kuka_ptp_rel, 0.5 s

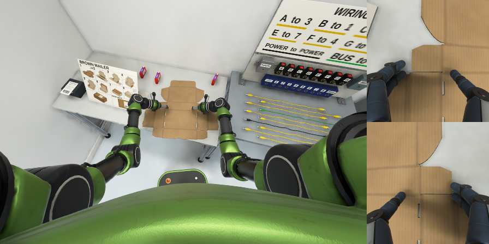R joints 6 6 79 52 -70 68, 592 -173 808, 43 9 -90, -6 -99 -12, 91, tips 0 -54 145, 12 52 147, -12 56 146. L joints 2 17 64 53 -76 58, 632 121 808, 39 -20 -90, -20 -97 13, 89, tips 0 54 146, 12 -52 147, -12 -51 147. Torso joints 695. Base. Camera 93 -6 1678, 42 -4 -91, -8 -100 0

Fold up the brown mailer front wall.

R: PTP_REL {A1 -0.10, A2 0.47, A3 -0.81, A4 0.00, A5 0.17, A6 -0.09}
R: GRIP(86.1)
R: SET_middle({middle_x 0.0, middle_y -3.5, middle_z 0.0})
L: PTP_REL {A1 0.04, A2 0.61, A3 -1.20, A4 0.11, A5 0.19, A6 -0.38}
L: GRIP(94.0)
SET_base({forward -50.4, left -44.9, turn_left 8.45})
